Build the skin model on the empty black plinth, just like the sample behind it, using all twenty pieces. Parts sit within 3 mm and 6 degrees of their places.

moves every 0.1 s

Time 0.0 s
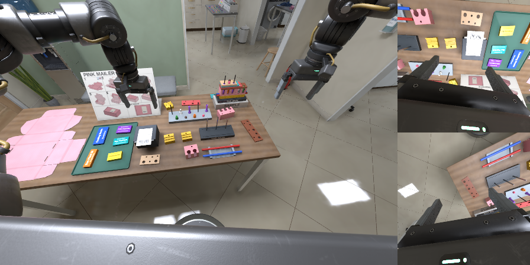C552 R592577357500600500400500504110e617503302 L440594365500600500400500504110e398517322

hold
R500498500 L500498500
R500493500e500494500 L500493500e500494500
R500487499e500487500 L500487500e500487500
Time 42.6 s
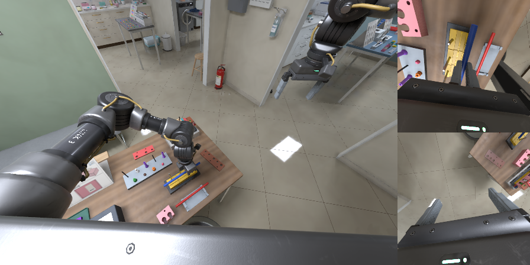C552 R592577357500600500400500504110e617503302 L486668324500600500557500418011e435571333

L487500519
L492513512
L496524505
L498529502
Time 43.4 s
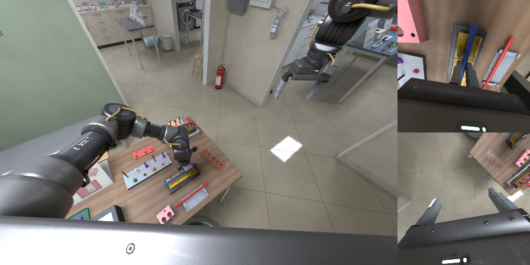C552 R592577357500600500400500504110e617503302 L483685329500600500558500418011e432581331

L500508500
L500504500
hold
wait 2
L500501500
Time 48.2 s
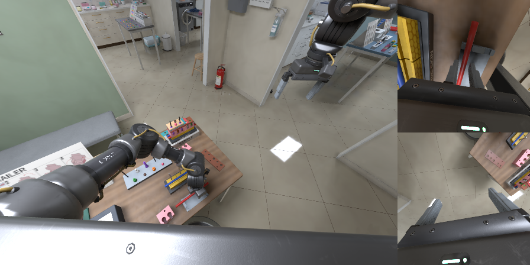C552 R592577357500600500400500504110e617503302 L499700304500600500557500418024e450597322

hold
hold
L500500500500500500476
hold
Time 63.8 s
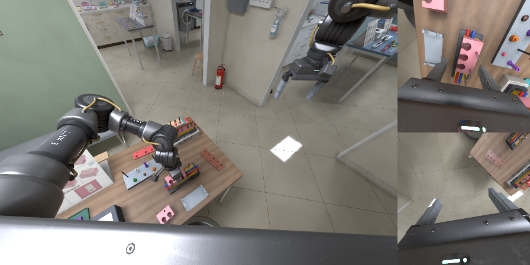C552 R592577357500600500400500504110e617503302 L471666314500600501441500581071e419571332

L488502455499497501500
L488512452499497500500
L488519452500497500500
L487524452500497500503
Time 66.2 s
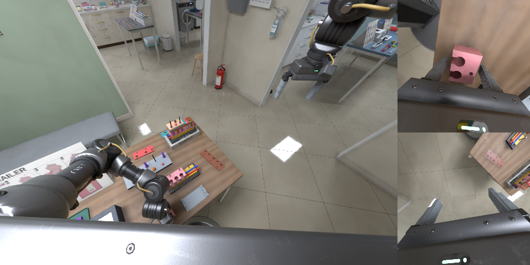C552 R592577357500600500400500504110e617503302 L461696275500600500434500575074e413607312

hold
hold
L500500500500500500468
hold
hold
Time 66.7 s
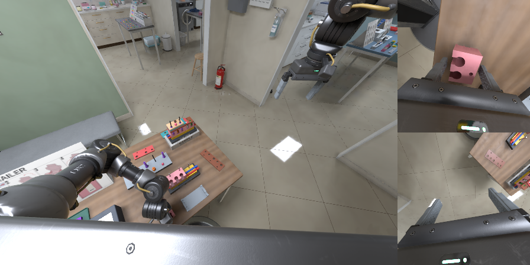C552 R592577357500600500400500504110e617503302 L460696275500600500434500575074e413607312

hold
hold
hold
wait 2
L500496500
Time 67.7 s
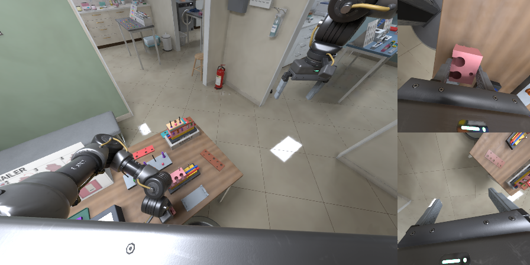C552 R592577357500600500400500504110e617503302 L462688278500600500434500576053e416604316

L513466527e524460532
L516465533500502501500e523455532
L518465536500502501500e517457525
L519466539500502500500e514452522
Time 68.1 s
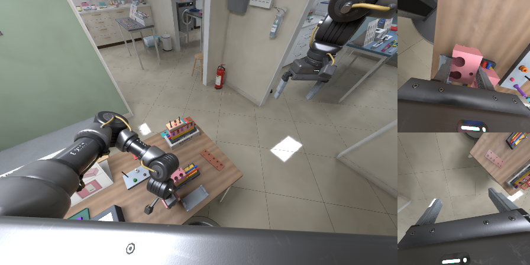C552 R592577357500600500400500504110e617503302 L469674292500600500436500577053e424587327

L519468539500503500500e512449521
L520472541e510456515
L521476543500502500500e506467509
L522480545500502500500e506474506
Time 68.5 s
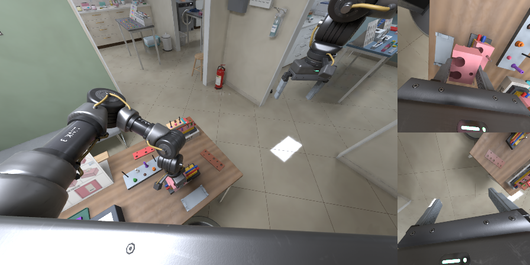C552 R592577357500600500400500504110e617503302 L477662310500600500439500579053e428569334

L522483545500503500500e507478505
L521490544e511486503
L519498540501502500500e512493502
L516506532501502499500e512499501
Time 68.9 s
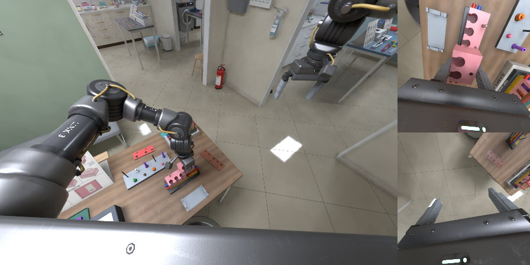C552 R592577357500600500400500504110e617503302 L486660327500600500442500581053e432562335

L511512523
L505513512
L502511505
L500507501
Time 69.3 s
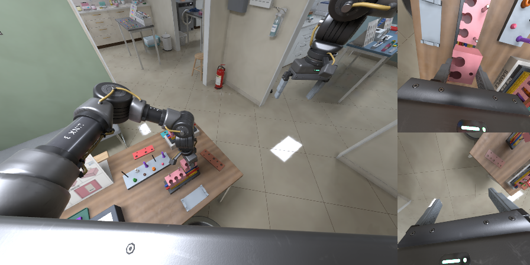C552 R592576357500600500400500504110e617503302 L488664332500600500442500582053e435565335

L500503500
hold
hold
hold
L500504499
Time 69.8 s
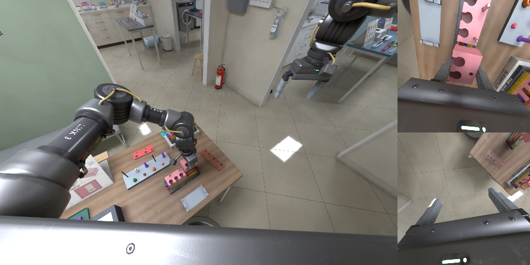C552 R592576357500600500400500504110e617503302 L488665332500600500442500582053e435565335

L500508499
L500511499
L500512500
L500512500
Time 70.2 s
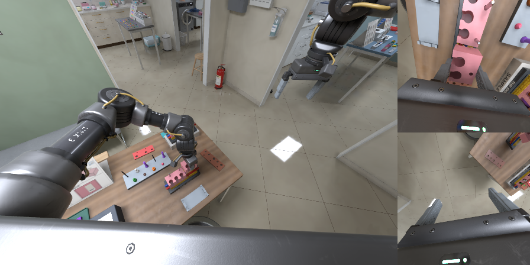C552 R592576357500600500400500504110e617503302 L488670332500600500442500582053e436569334

L500513500
L500517500
L500521500
L499523500
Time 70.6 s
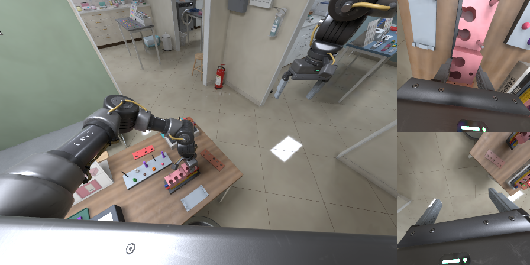C552 R592576357500600500400500504110e617503302 L488678332500600500442500582053e437574333

L499520500
L500514499
L500508499
hold
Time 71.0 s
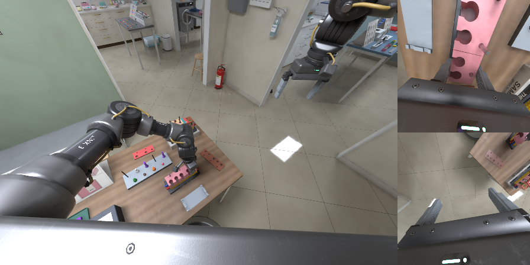C552 R592576357500600500400500504110e617503302 L488683332500600500442500582053e438579331

L500500500
hold
hold
L500500500500500500515
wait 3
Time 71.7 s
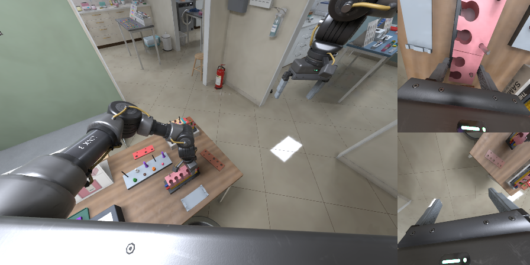C552 R592576357500600500400500504110e617503302 L488684332500600500442500582068e438579331

hold
L500500500
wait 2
L500496500
L500491500e500492502
L499483500e499485504
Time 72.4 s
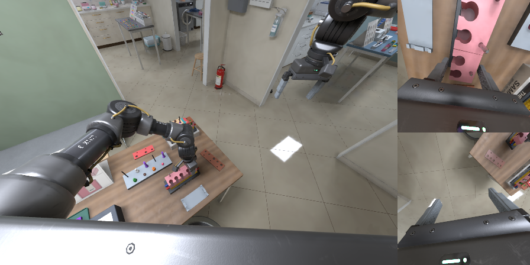C552 R592576357500600500400500504110e617503302 L488683332500600500442500582068e438578332

L498476500500501500494
L492471500
L483469501500500500483
L471473502
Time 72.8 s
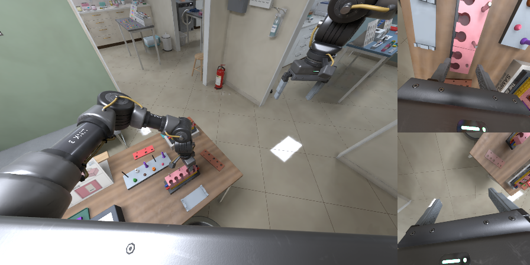C552 R592577357500600500400500504110e617503302 L485671332500600501443500582053e433570334

L460478503499500500484
L452487504e457483497
L448495505500500501488
L445502504
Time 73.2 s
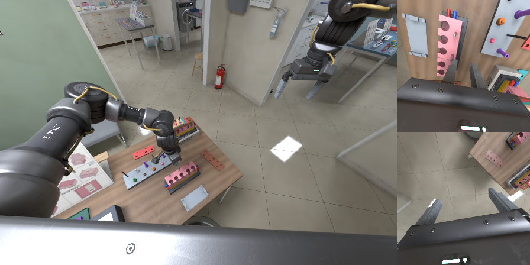C552 R592576357500600500400500504110e617503302 L466665334500600500443500582025e415562333

L446507504500500500496
L446511504
L447515504e460501482
L454519503e470504484
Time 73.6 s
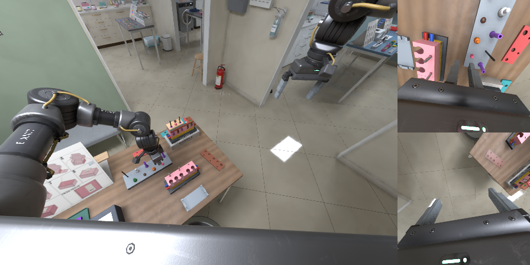C552 R592576357500600500400500504110e617503302 L444669336500600500443500582021e396563325

L464522503e478510486
L477526502
L487526501
L494521500
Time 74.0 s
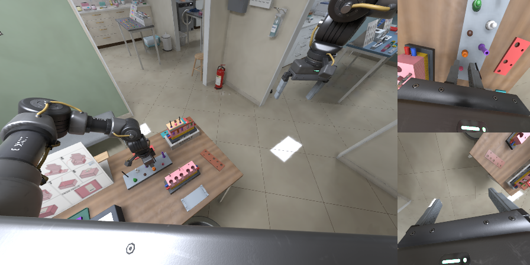C552 R592577357500600500400500504110e617503302 L433679337500600500443500582021e390569321

L498515500
L501509500500500500500
hold
L501501500
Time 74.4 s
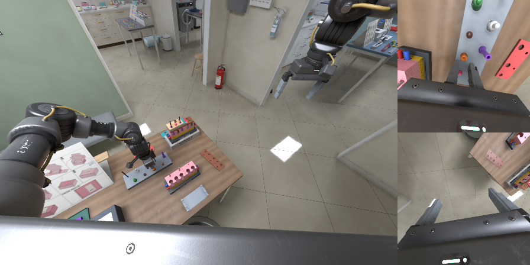C552 R592577357500600500400500504110e617503302 L432684337500600500443500582021e390572321

hold
hold
hold
L500505499
L499511499
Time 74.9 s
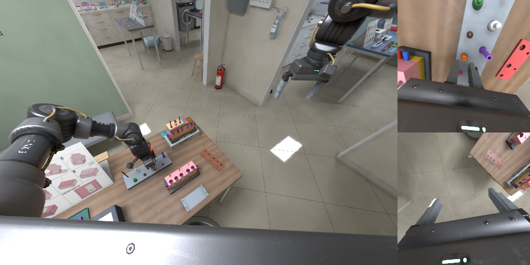C552 R592577357500600500400500504110e617503302 L432685337500600500443500582021e391572321

L499516499
L500518500
L500514500
L500508500
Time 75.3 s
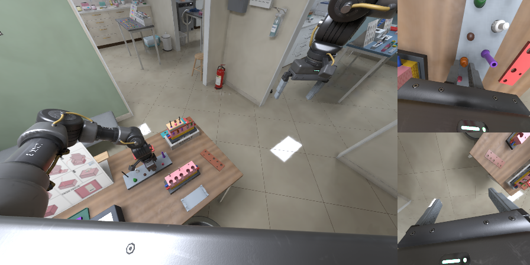C552 R592577357500600500400500504110e617503302 L432692337500600500443500582021e392577320

L500503500
hold
hold
L500500500500500500478
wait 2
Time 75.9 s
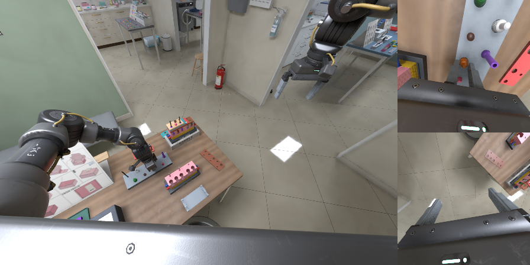C552 R592577357500600500400500504110e617503302 L432692337500600500443500582021e393578320

hold
hold
hold
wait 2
L500497500
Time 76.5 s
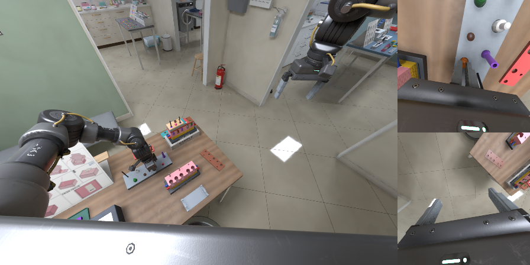C552 R592577357500600500400500504110e617503302 L432692337500600500443500582008e393578320

L500493500
L500487500e498488503
L501482499
L504476498
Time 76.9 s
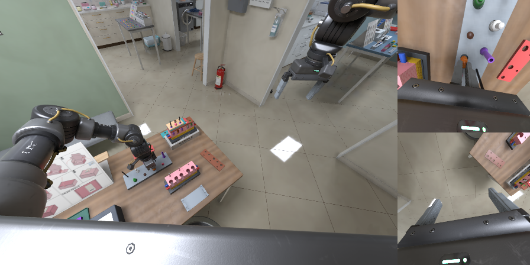C552 R592577357500600500400500504110e617503302 L432686336500600500443500582008e392574321

L508472495
L516469492
L524466488
L531464484
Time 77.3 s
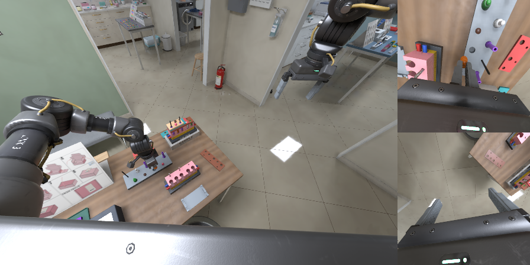C552 R592577357500600500400500504110e617503302 L440673332500600501443500582008e392567322

L535464482e522480515
L537465481
L538469480
L540476479
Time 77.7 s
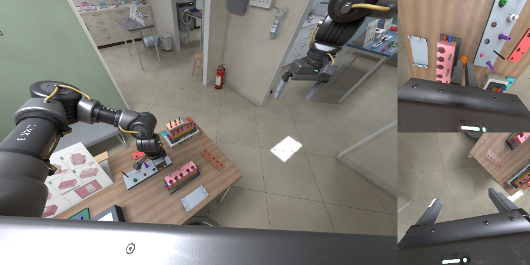C552 R592577357500600500400500504110e617503302 L456659324500600501443500582008e401559329

L540486479
L536499482
L529511485e534512507
L519518490e524515503
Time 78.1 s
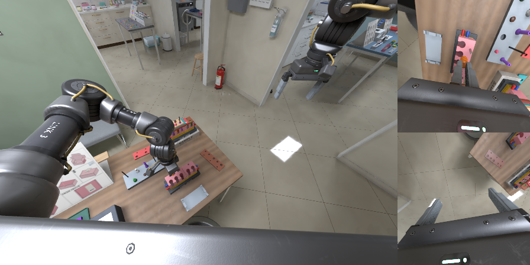C552 R592577357500600500400500504110e617503302 L468658318500600500443500582008e417561333

L510521494
L503518498
L500513499
L500507500
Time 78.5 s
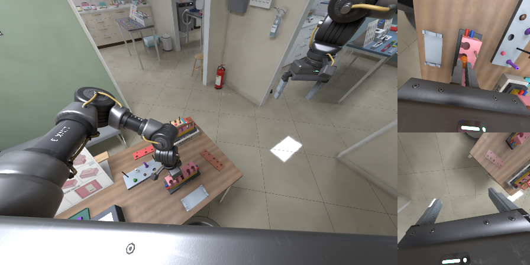C552 R592577357500600500400500504110e618503302 L471666316500600500443500582008e421567333

L500503500
L500501500
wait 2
L500500500
hold
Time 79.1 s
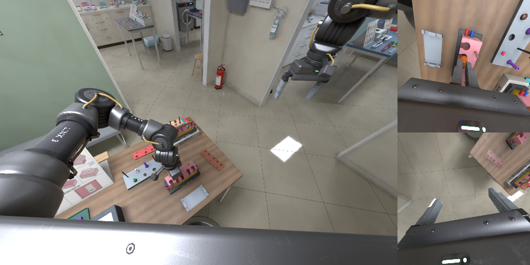C552 R592577357500600500400500504110e617503302 L471667316500600500443500582008e420568333

hold
hold
L500502499
L500504499
L500507500
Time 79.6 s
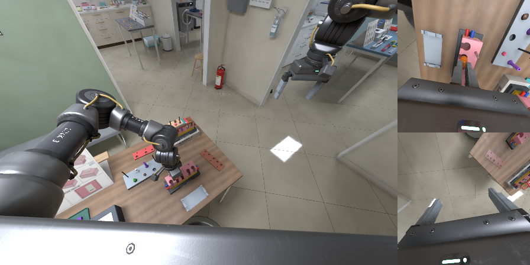C552 R592577357500600500400500504110e617503302 L471668316500600500443500582008e420569333

L500509500
L500510500
L500512500
L500516500
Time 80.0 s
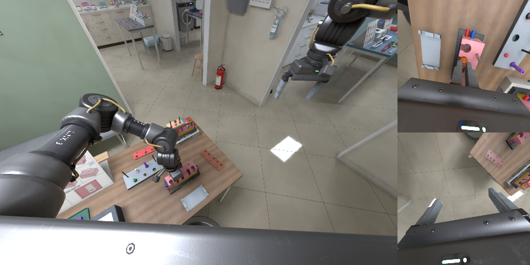C552 R592577357500600500400500504110e617503302 L471673316500600500443500582008e421572332

L500518499
L500515500
L500509500
hold
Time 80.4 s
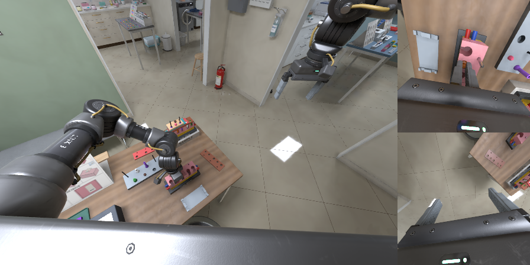C552 R592577357500600500400500504110e617503302 L471678316500600500443500582008e421577330

L500501500
hold
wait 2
L500500500500500500514
L500500500500500500509
